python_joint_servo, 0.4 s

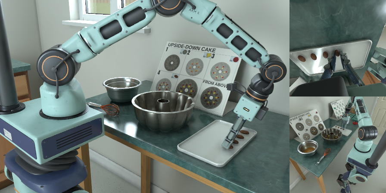R joints 46 55 -8 73 18 71 22, 402 -382 28, -4 33 -94, -99 -12 0, 18. Torso joints 379. Base. Camera -386 -697 473, 71 62 -34, 66 -75 0
arm.servo_j([0.809, 0.952, -0.142, 1.274, 0.306, 1.238, 0.392])
arm.gripper.move(0.018)
torso.move(0.379)
base.move(0.000, 0.000, 0.000)

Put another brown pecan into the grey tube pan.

arm.servo_j([0.804, 0.934, -0.140, 1.264, 0.287, 1.269, 0.368])
arm.gripper.move(0.016)
